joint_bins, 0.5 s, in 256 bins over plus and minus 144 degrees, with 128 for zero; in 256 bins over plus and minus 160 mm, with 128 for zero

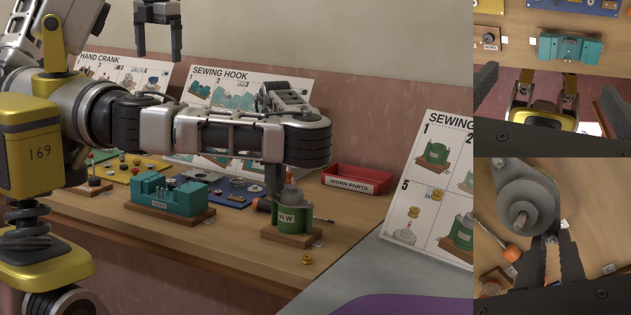R joints 85 67 -84 120 -91 93 153, 376 -276 102, 0 0 -100, -98 19 0, 15. L joints 142 21 -103 92 -42 96 -112, 347 52 367, 0 0 -100, 0 -100 0, 110. Torso joints 373. Base. Camera -675 -1096 608, 71 63 -31, 66 -75 0

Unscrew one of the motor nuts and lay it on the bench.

128 128 128 128 128 128 129 0 128 128 128 128 128 128 128 255 128 128 128 128
